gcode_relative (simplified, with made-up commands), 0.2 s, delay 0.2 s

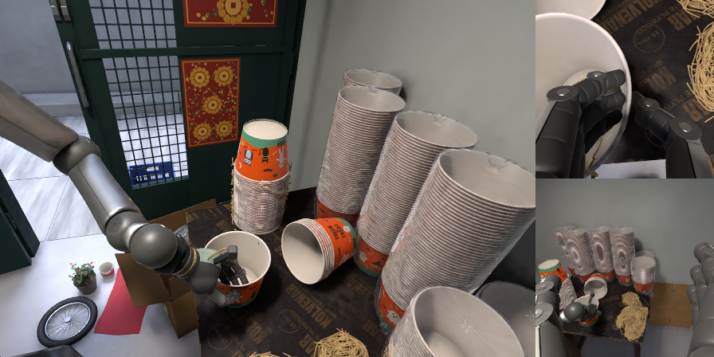R 465 -12 644, 56 82 -7, 83 -56 0, 126, tips 0 -75 145, 23 74 147, 0 74 147, -23 74 147. L 521 443 109, 43 46 -78, 56 -81 -16, 0, tips 0 9 145, 23 -8 147, 0 -7 146, -23 -8 147. Camera 738 102 716, -35 73 -59, 87 48 8

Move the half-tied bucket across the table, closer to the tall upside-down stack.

T2 G91 G1 X0.8 Y-0.6 Z3.3 A0.5 B0.3 C0.0 S0.0
T2 M100 (index) 0.0 1.1 -0.1
T2 M100 (middle) 0.0 1.2 -0.1
T2 M100 (ring) 0.0 1.3 0.8
